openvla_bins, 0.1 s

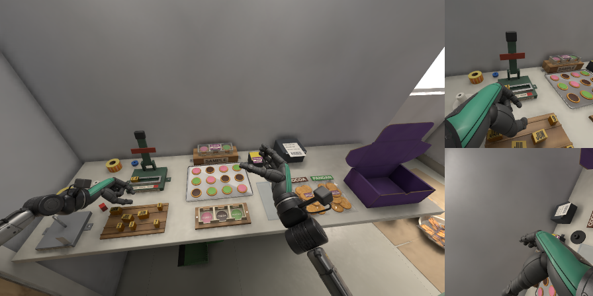R 93 24 480, -75 -54 38, 63 -42 66, 96, tips 15 -12 123, 21 106 124, 4 106 125, -13 107 122, -28 104 102. L -329 174 599, 58 55 60, 20 62 -76, 12, tips 15 -28 124, 15 -66 126, 6 -44 71, -10 -40 65, -22 -39 59. Base. Camera 594, 1 -78 -63

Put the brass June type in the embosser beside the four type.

128 128 128 128 128 128 255 128 128 128 128 128 128 128 128 128 128 128 128 128 128 128 132 137 122 128 127 127 32 128 128 128 128 128 128 128 128 129 128 128 128 128 128 128 128 128 128
